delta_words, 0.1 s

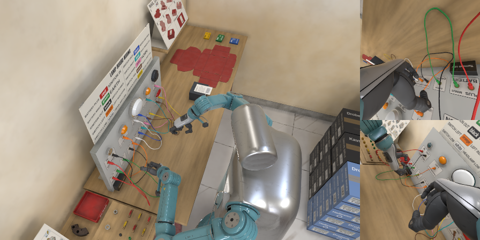R 12 1091 817, 0 100 0, -99 0 -10, 24, tips 17 20 107, 17 74 107, 6 43 74. L -179 1160 666, -92 13 37, -36 -68 -64, 25, tips 16 -20 106, 16 -75 107, 6 -44 74. Base. Camera 1329, 0 77 64, 100 0 0

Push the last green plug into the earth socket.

R right 0 tipaway 0 open 1t500500500i500500500m500500500 L right 6 up 29 near 53 tipnear 2 tipright 5 open 1t500501500i500500501m500500500 B500500500
